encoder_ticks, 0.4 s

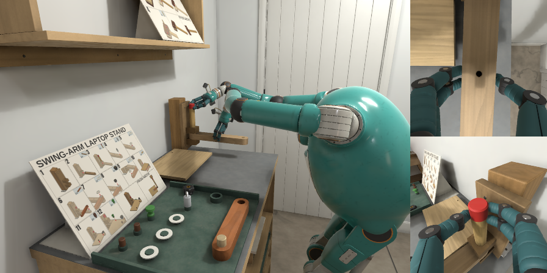R joints 88 42 -30 56 102 -56 46, 749 -87 254, 48 80 -36, 86 -52 0, 22, tips 0 -20 144, 12 20 146, -12 19 146. L joints 111 17 -71 61 71 -87 161, 600 -91 106, 34 2 -94, 6 -100 0, 44, tips 0 31 145, 12 -30 146, -12 -30 146. Torso joints 438. Base. Camera 39 1124 510, 45 -85 -29, -89 -46 -3
3049,2531,1708,2682,3211,1406,2576,22,0,-20,144,12,20,146,-12,19,146,3312,2239,1244,2747,2855,1060,3884,44,0,31,145,12,-30,146,-12,-30,146,438,0,0,2048

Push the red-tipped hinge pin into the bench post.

3039,2529,1710,2689,3210,1412,2573,7,0,5,133,12,-4,136,-12,-1,137,3316,2227,1244,2724,2854,1058,3887,29,0,1,134,12,-6,139,-12,-6,139,438,0,0,2048
